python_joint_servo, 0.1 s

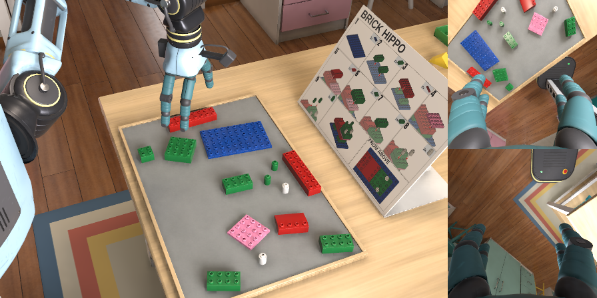R joints -14 132 28 98 132 -92 -66, 412 -323 347, 0 0 -100, 0 100 0, 112, tips 19 -66 131, 19 66 131, -19 66 131, -19 -66 131. L joints 49 124 -31 127 -59 95 -74, 264 413 279, 0 0 -100, 0 -100 0, 112, tips 19 66 131, 19 -66 131, -19 -66 131, -19 66 131. Torso joints 580. Base. Camera 584 -304 913, -23 68 -70, 94 33 0
right.servo_j([-0.244, 2.312, 0.490, 1.702, 2.305, -1.614, -1.148])
right.gripper.move(0.112)
right.move_thumb(0.019, -0.066, 0.131)
right.move_index(0.019, 0.066, 0.131)
right.move_middle(-0.019, 0.066, 0.131)
right.move_ring(-0.019, -0.066, 0.131)
left.servo_j([0.862, 2.158, -0.548, 2.220, -1.033, 1.654, -1.293])
left.gripper.move(0.112)
left.move_thumb(0.019, 0.066, 0.131)
left.move_index(0.019, -0.066, 0.131)
left.move_middle(-0.019, -0.066, 0.131)
left.move_ring(-0.019, 0.066, 0.131)
torso.move(0.580)
base.move(0.000, 0.000, 0.000)

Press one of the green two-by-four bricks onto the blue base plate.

right.servo_j([-0.247, 2.313, 0.490, 1.700, 2.305, -1.614, -1.149])
left.servo_j([0.762, 2.074, -0.496, 2.270, -1.084, 1.588, -1.136])
left.gripper.move(0.093)
left.move_thumb(0.019, 0.054, 0.131)
left.move_index(0.019, -0.054, 0.131)
left.move_middle(-0.019, -0.054, 0.131)
left.move_ring(-0.019, 0.054, 0.131)
